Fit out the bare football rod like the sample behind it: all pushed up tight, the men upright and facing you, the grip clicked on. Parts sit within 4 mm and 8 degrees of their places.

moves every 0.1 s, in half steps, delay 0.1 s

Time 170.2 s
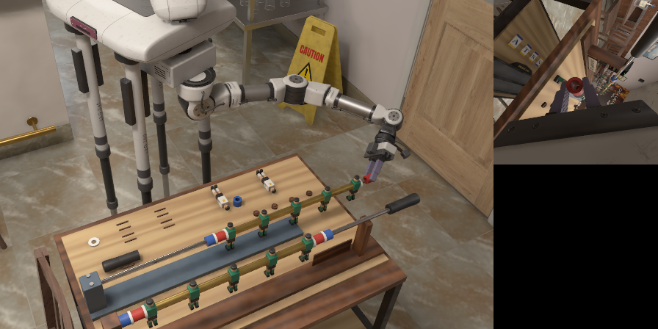C544 R610823566460551424531430436026e551790648

R498500498
R497502495500500498500
R495502495
R493502495500498498500
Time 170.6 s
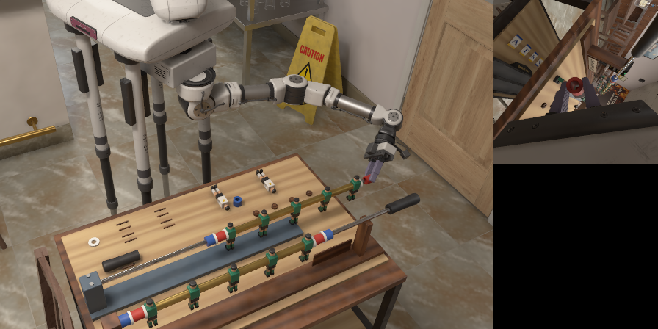C544 R610823565461552424531429436026e551790648

R491500494
R490500496
R489500496
R489500494
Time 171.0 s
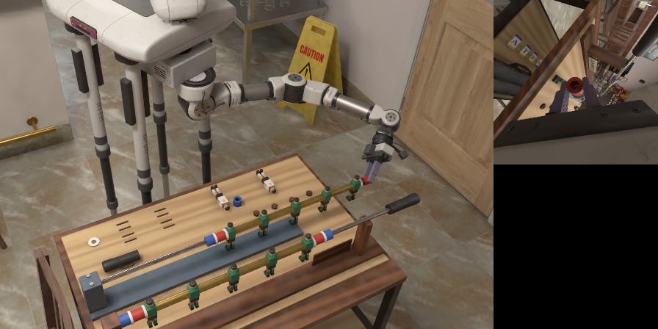C544 R608823564462552423531429437026e550790651

R489502492500502500500
hold
R498502498
hold
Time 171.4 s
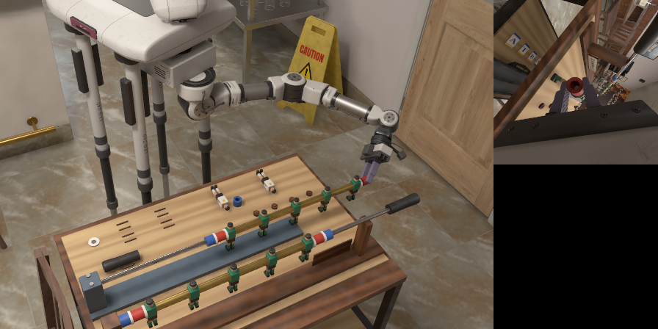C544 R607823563461552424531429436026e550790651

hold
hold
R482502489
R463500479e492492525
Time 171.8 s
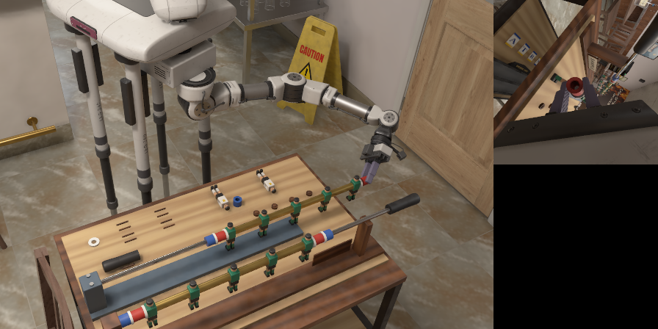C544 R606823563461552424531429436026e550790652

R457500476
R463500481500500500515
R478502488
R489500494
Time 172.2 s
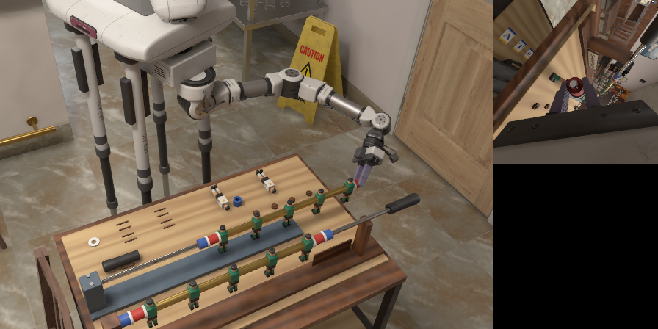C544 R598823559462552424531429436026e548789657

hold
hold
hold
hold
R500500500
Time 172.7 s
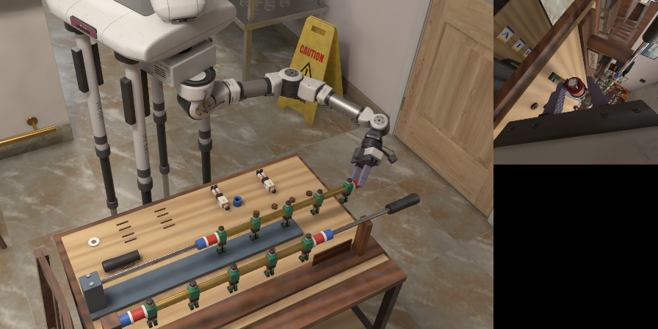C544 R598823559461552424531429436041e547789657

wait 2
R499484516
R498468532
R506454538
R518450527502502500505
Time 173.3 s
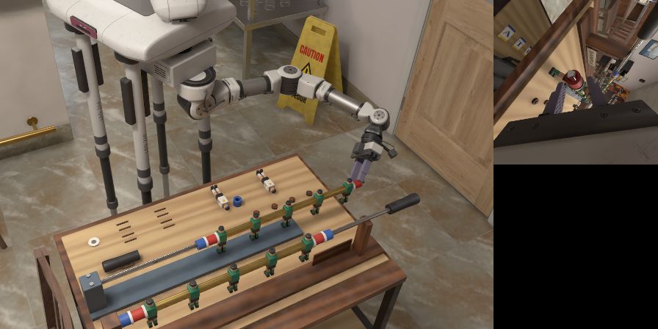C544 R598818564462552424531429437041e546786660

R541446495505506495500
R560444458509512485500
R559450421517524474500
R542458402527534464500
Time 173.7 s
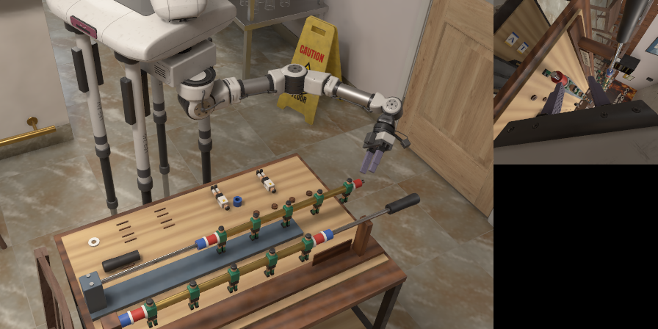C544 R609807558460560430519431430046e553778642

R505464391534544459500
R472472394536548460500
R438482404534552459500
R415490416529552460500
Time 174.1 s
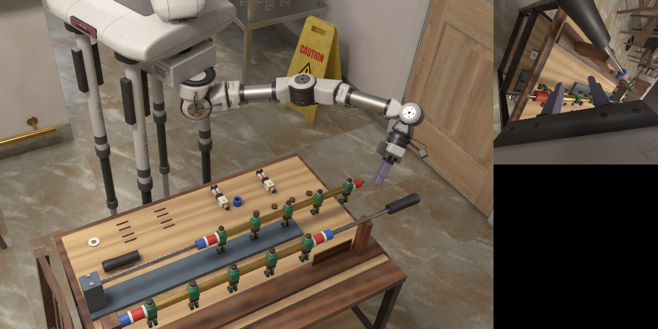C544 R605801537462584460476450417046e553765612

R398494433519552461500
R388498444510552463500
R382500453501550462500
R380502457493548458500e490468547
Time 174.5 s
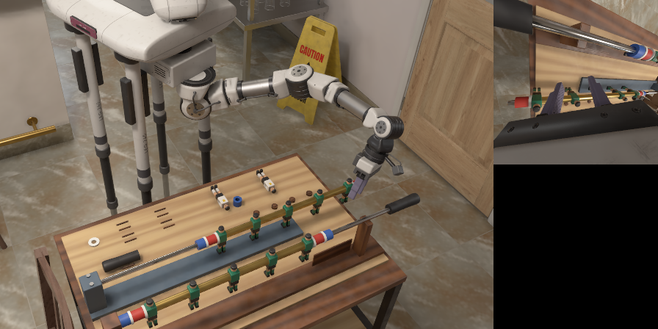C544 R583801525476595480436469429046e551755614

R381504463484544454500e498494559
R381504463476538453500e499502561
R380504465468524452500e499506561
R378504466464510451500e497502552
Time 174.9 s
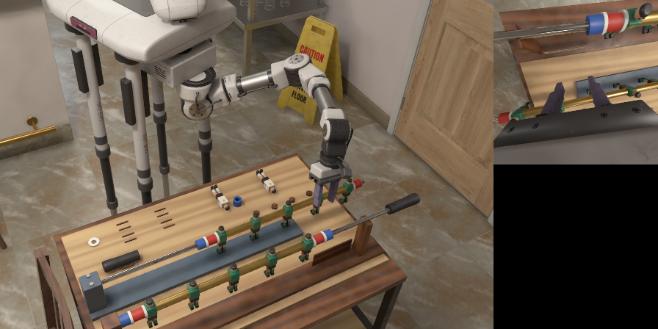C544 R559802517503595469413487453046e550753626

R375504470459502454500e502514537
R373502472457498458500e502508514
R370504477461498469500e504510487
R369506481472498477500e511518449
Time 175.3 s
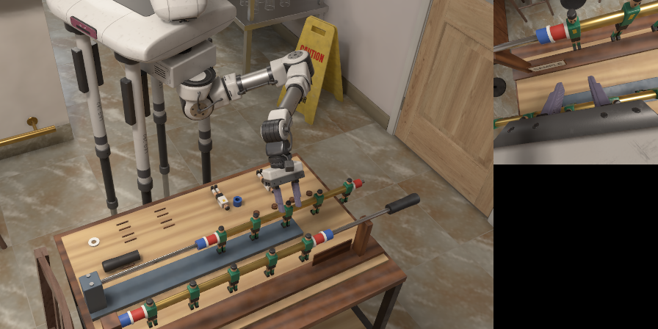C544 R533803512528578444411500455046e550755629

R369508485484498487500e508510420
R368512487491498494500
R368514491e489490386
R367514495e486510372
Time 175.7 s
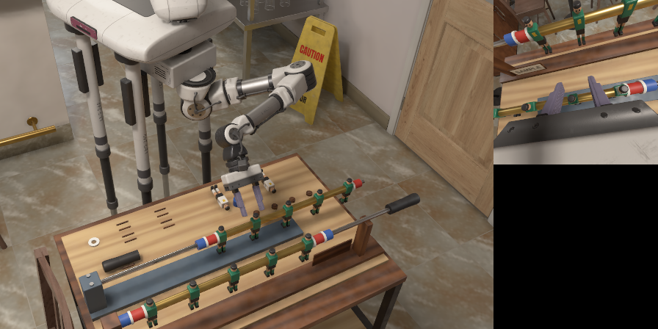C544 R506804510533571438411501454046e550755610

R368516497e471506363
R368518497e453490362
R366518499e435482359
R366520501e421484360
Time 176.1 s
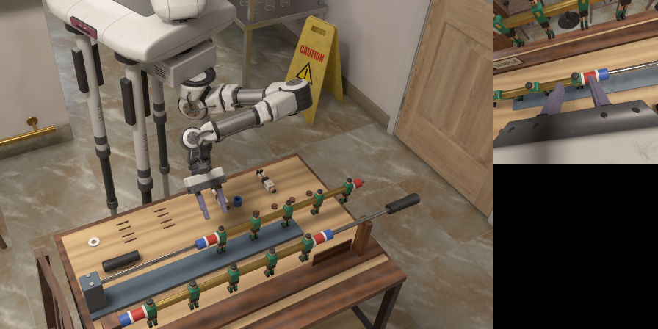C544 R479808509534570437411501454046e542754582

R368520501
R368520501
R365522503
R367524505
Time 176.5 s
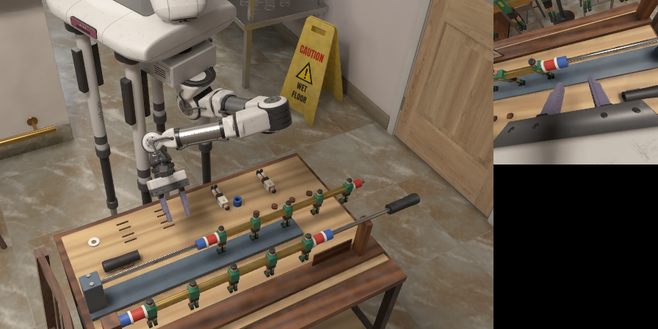C544 R453812509534570437411501454046e521752556

R367526505e365494411
R367528507
R367528507
R370532510
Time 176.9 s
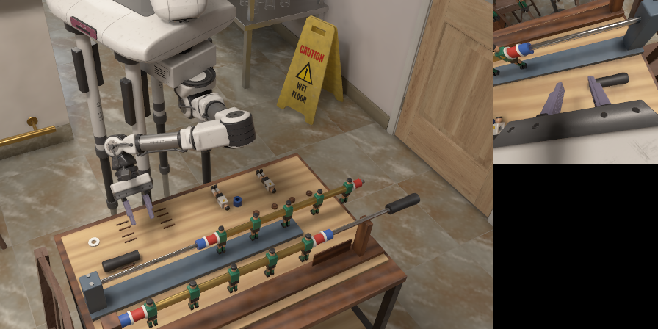C544 R426817511534570437411501454046e493753540

R373538508
R374544510
R383552510e371516485
R401558511e385512496
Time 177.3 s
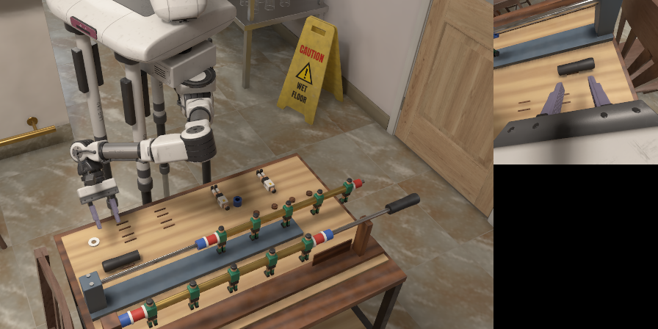C544 R401826512534570437411501454046e466759533

R436554507
R471550503
R492530499
hold
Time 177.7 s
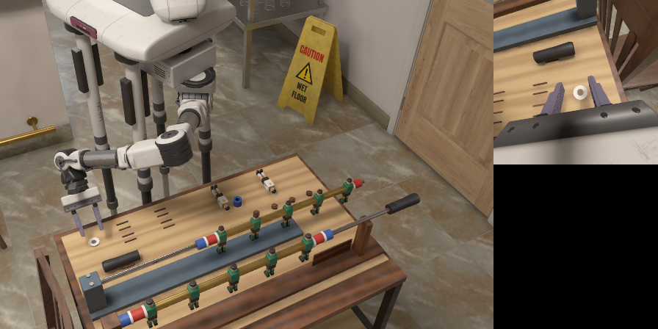C544 R392835513533570437411501454046e456764532

R500500500
hold
R500504500
R500522500
